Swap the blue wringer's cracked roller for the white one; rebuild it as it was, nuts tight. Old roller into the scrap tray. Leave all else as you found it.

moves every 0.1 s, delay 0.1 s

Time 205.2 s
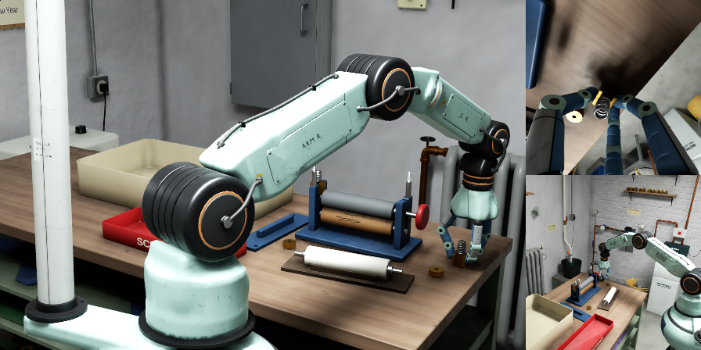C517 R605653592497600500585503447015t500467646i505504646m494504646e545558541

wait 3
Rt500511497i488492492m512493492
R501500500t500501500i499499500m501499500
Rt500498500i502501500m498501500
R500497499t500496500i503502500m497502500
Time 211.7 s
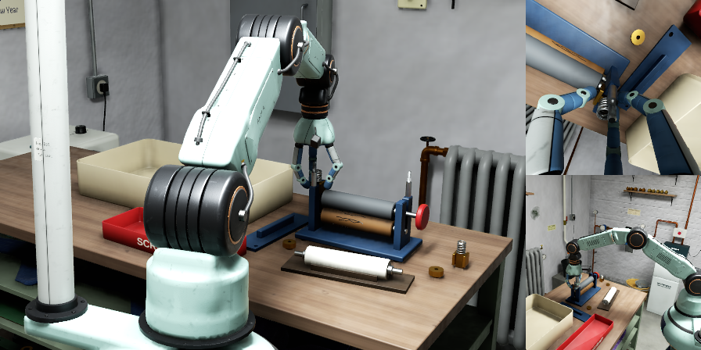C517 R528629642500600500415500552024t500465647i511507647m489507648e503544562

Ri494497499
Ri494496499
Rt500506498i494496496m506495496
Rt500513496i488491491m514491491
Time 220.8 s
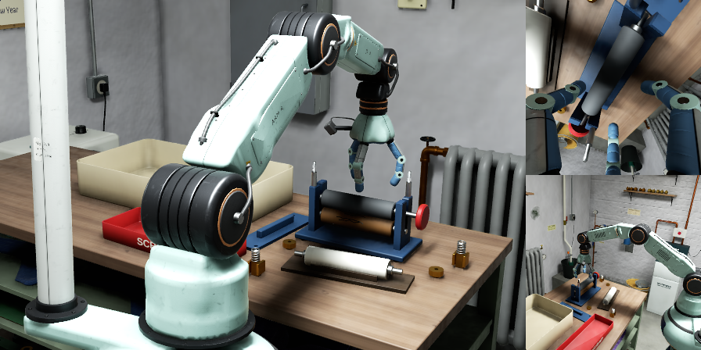C517 R558625629500600500552500585089t500447647i545526646m455526647e517542555

R500527500
R500523500
R500516500
R500508500
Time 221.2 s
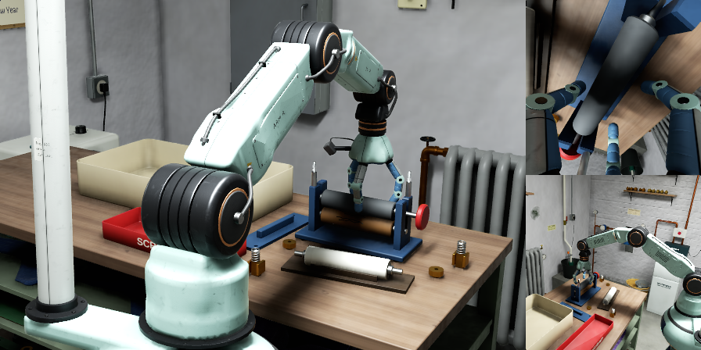C517 R558636629500600500552500585089t500447647i545526646m455526647e518546557

hold
hold
hold
Rt500506500i491495500m509495500
Ri496498502m504498502
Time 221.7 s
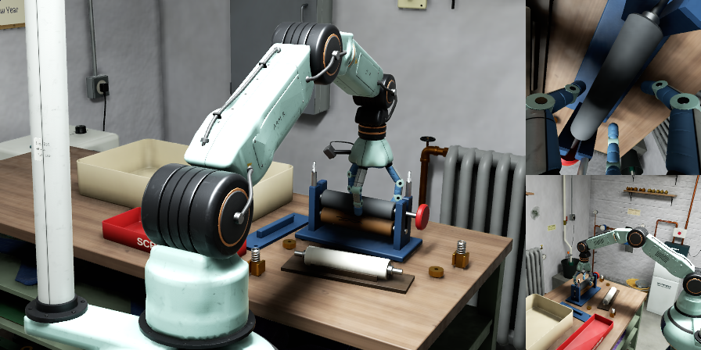C517 R558637629500600501552500585087t500448647i544525646m456525647e518546557

Ri496498502m504498502
Ri496498502m504498502
Ri496498502m504497502
Ri496498502m504497502
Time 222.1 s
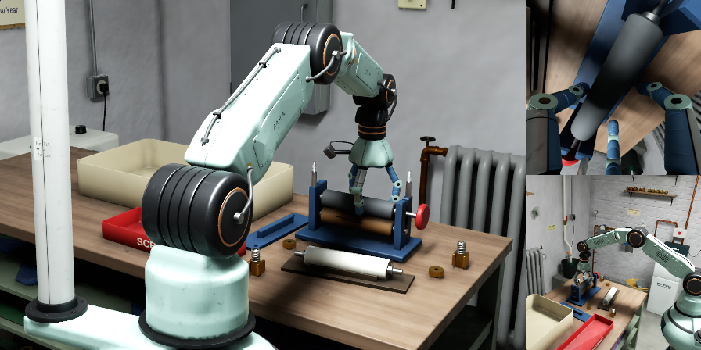C517 R558637629500600501552500585076t500453647i539523649m461523649e518546557

Ri496497502m505497502
Ri494497501m507497501
Ri493496501m508496500
Ri492496500m508495500
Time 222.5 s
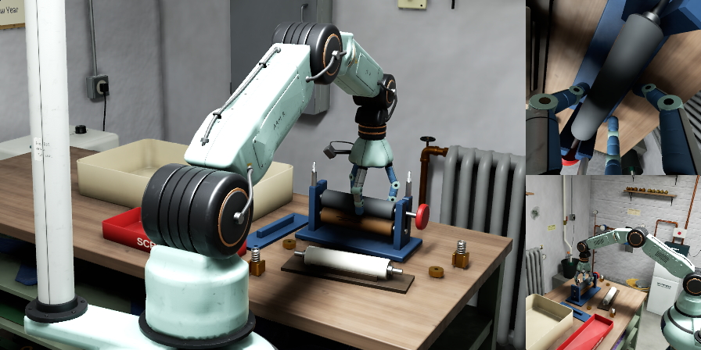C517 R558637629500600501552500585067t500453647i534520651m467519651e518546557

Ri492496500m508495499
Ri492495499m508495499
Rt500505500i485491496m515491496
Ri486491496m514492496
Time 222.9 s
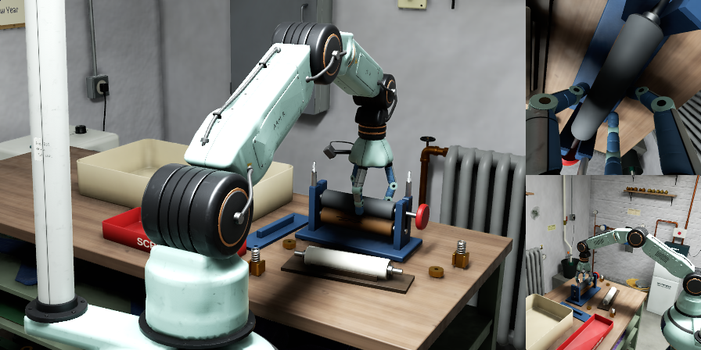C517 R558637629500600501552500585053t500453647i525515650m476514650e518546557

Rt500505500i488493497m512493497
R500500500t500500499i492496498m508496498
Ri494496499m501499499
Ri494496499
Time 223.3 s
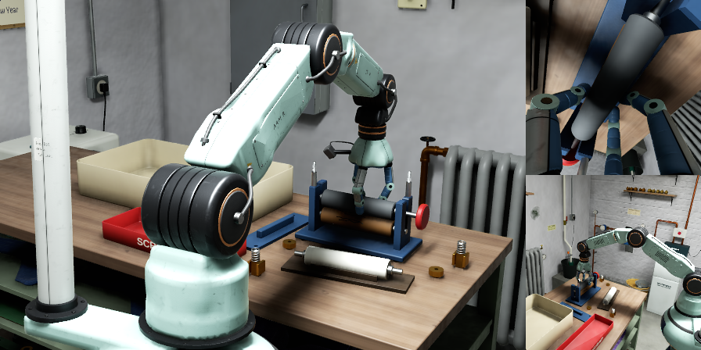C517 R558637629500600501552500585034t500455647i513508647m488508647e518546557

Rt500501500i495496499
Rt500500501i495496499
Ri494495499
hold
Rt500517496i481488486m518489489
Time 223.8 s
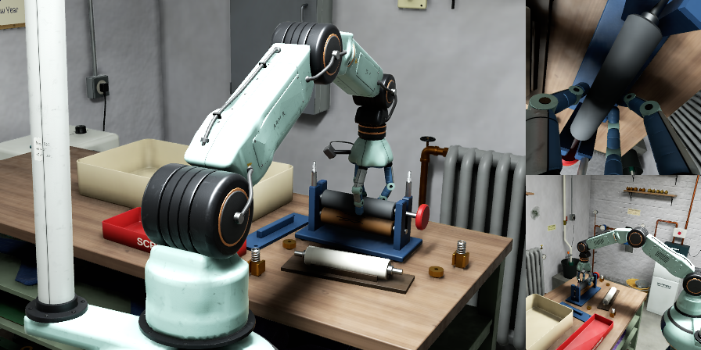C517 R558637629500600501552499585033t500453647i509506648m487508647e518546557

Rt500534489i467479466m533480471
Rt500545480i461474448m540476455
Ri464475453m537478458
Rt500544480i463475454m537477459
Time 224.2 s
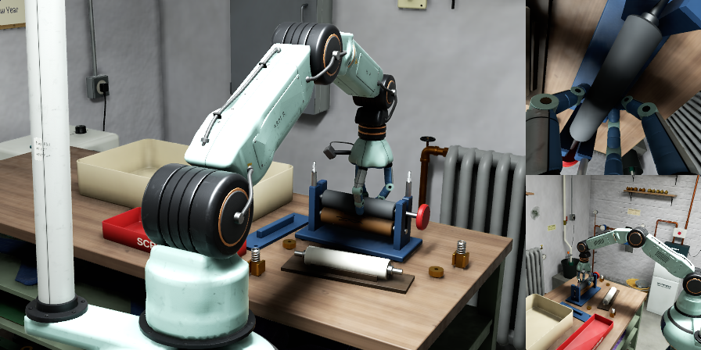C517 R558638629500600501552500585023t500456646i503505645m493505643e518546557

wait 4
R500498499
Rt500543481i464474455m537477459
hold
hold
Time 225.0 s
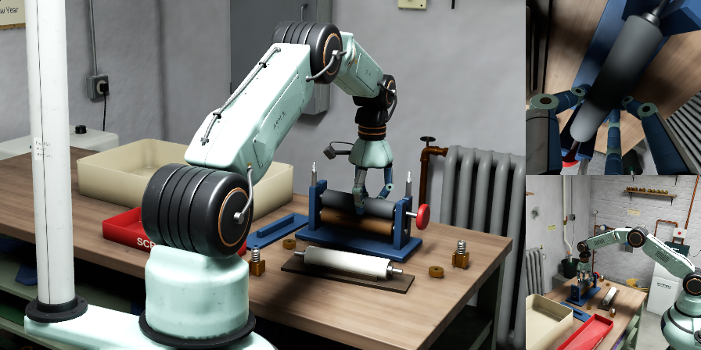C517 R558638629500600501552499585023t500457646i503506645m493506643e518546557

R500489500499500500500
R500480500
R500476499
R500474499i463474452
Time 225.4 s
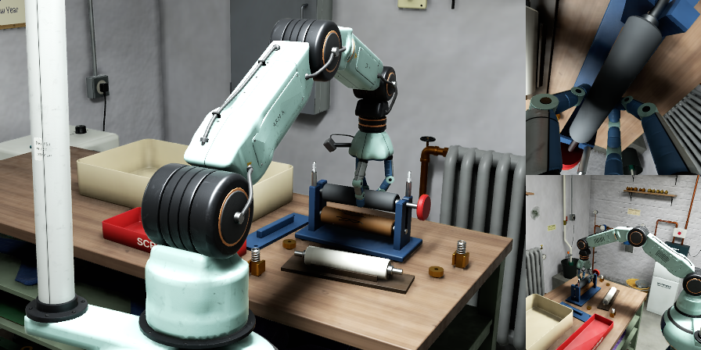C517 R558632629500600500552500585023t500457646i503506645m494506643e518545556

R500470500
R500467499
R497462493
R494460484
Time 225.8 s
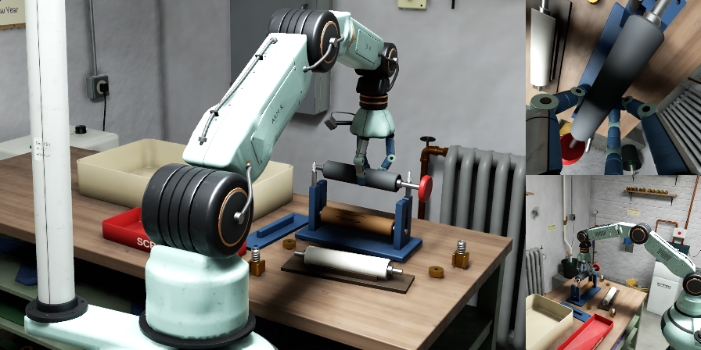C517 R558619628500600500552500585023t500457646i503506645m493506643e517541554

R489474469
R485495458
R483510455499500499500
R483518455
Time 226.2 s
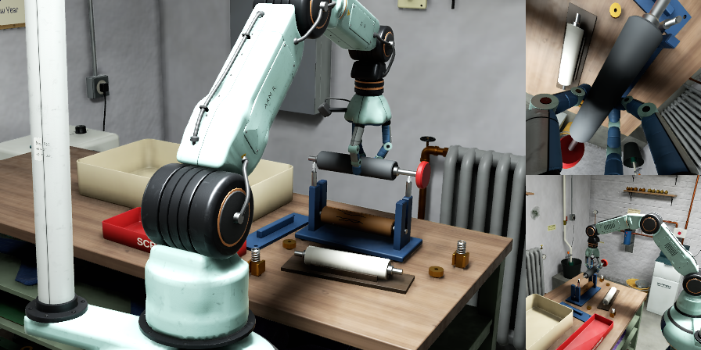C517 R553612614501600501552499585023t500457646i503506645m493506643e512526544

R484521456
R484521456
R484521456
R484521456499500500500
